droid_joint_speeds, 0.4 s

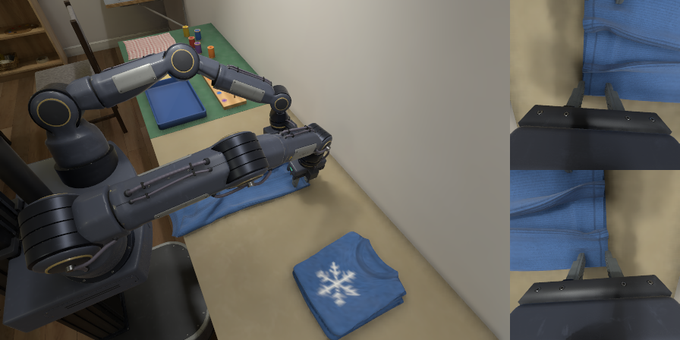R joints -1 83 13 39 -28 61 -73, 661 -79 799, 0 15 -99, 100 -1 0, 37. L joints -2 84 13 39 -28 61 -73, 661 64 801, 0 -15 -99, -100 1 0, 38. Torso joints 566. Base. Camera 270 -571 1559, 27 60 -75, 90 -43 -2

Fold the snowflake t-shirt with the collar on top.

[0.00, 0.04, 0.00, -0.04, 0.00, 0.00, -0.01, 0.66, 0.00, 0.05, 0.00, -0.05, 0.00, 0.00, -0.01, 0.65, 0.000, 0.000, 0.000, 0.000]
